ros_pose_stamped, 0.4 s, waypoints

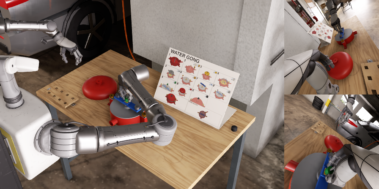R 618 -19 117, 3 -1 -100, 17 98 -1, 19, tips 15 30 135, 26 64 135, 7 65 136, -11 45 64. L 607 402 176, 0 0 -100, -49 87 0, 52, tips 13 -17 134, 26 -85 135, 7 -85 136, -11 -43 71. Base. Camera -378 -1061 1273, 57 54 -62, 66 -75 -3
right_pose: {position: {x: 0.6184, y: -0.0188, z: 0.1174}, orientation: {x: 0.087, y: 0.996, z: -0.004, w: 0.014}}
right_gripper: {position: 0.0187}
right_thumb: {thumb_x: 0.0151, thumb_y: 0.0297, thumb_z: 0.1345}
right_index: {index_x: 0.0260, index_y: 0.0645, index_z: 0.1354}
right_middle: {middle_x: 0.0070, middle_y: 0.0648, middle_z: 0.1363}
right_ring: {ring_x: -0.0106, ring_y: 0.0454, ring_z: 0.0642}
left_pose: {position: {x: 0.6071, y: 0.4018, z: 0.1763}, orientation: {x: 0.252, y: -0.968, z: 0.001, w: 0.000}}
left_gripper: {position: 0.0520}
left_thumb: {thumb_x: 0.0130, thumb_y: -0.0166, thumb_z: 0.1342}
left_index: {index_x: 0.0258, index_y: -0.0845, index_z: 0.1354}
left_middle: {middle_x: 0.0069, middle_y: -0.0851, middle_z: 0.1358}
left_ring: {ring_x: -0.0106, ring_y: -0.0432, ring_z: 0.0710}
base: {forward: 0.0000, left: 0.0000, turn_left: 0.000}

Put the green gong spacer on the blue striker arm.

right_pose: {position: {x: 0.6184, y: -0.0186, z: 0.1170}, orientation: {x: 0.087, y: 0.996, z: -0.004, w: 0.013}}
right_gripper: {position: 0.0241}
right_thumb: {thumb_x: 0.0145, thumb_y: 0.0264, thumb_z: 0.1346}
right_index: {index_x: 0.0259, index_y: 0.0686, index_z: 0.1353}
right_middle: {middle_x: 0.0070, middle_y: 0.0688, middle_z: 0.1358}
right_ring: {ring_x: -0.0106, ring_y: 0.0449, ring_z: 0.0646}
left_pose: {position: {x: 0.6072, y: 0.4015, z: 0.1765}, orientation: {x: 0.254, y: -0.967, z: 0.000, w: 0.000}}
left_gripper: {position: 0.0537}
left_thumb: {thumb_x: 0.0130, thumb_y: -0.0160, thumb_z: 0.1341}
left_index: {index_x: 0.0258, index_y: -0.0851, index_z: 0.1354}
left_middle: {middle_x: 0.0069, middle_y: -0.0854, middle_z: 0.1358}
left_ring: {ring_x: -0.0106, ring_y: -0.0437, ring_z: 0.0705}
base: {forward: 0.0000, left: 0.0004, turn_left: 0.000}
